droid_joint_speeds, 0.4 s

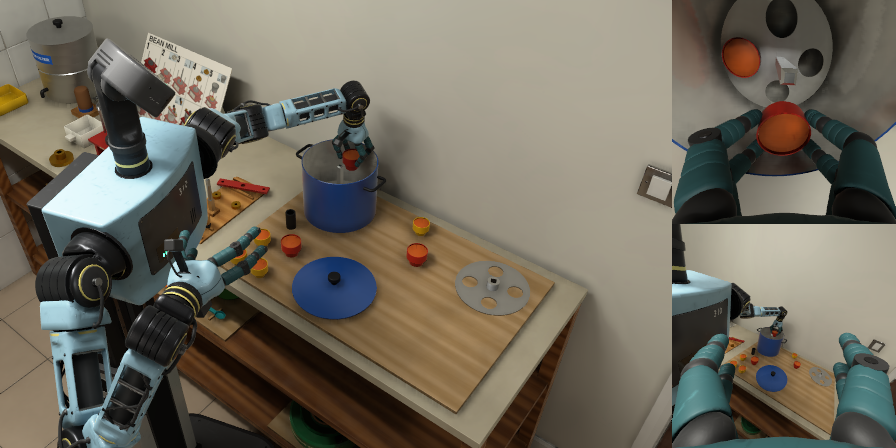R joints 24 38 15 135 129 -80 52, 296 -117 591, -7 99 -10, 96 10 27, 112, tips 19 -66 131, 19 66 131, -19 66 131, -19 -66 131. L joints -24 57 45 69 -132 91 125, 235 727 185, -7 14 -99, -97 23 10, 42, tips 19 28 130, 19 -30 131, -19 -28 131, -19 28 131. Torso joints 902. Base. Camera 759 -818 1363, -26 70 -66, 94 35 0

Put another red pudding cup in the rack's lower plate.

[0.00, 0.00, -0.01, 0.00, 0.00, 0.00, 0.00, 0.00, 0.000, 0.000, 0.000, 0.000, 0.000, 0.000, 0.000, 0.000, 0.000, 0.000, 0.000, 0.000, 0.37, -0.06, -0.52, -0.52, -0.04, -0.47, -0.10, 0.76, 0.000, 0.000, 0.000, 0.000, 0.000, 0.000, 0.000, 0.000, 0.000, 0.000, 0.000, 0.000, 0.000, 0.000, 0.000, 0.000]
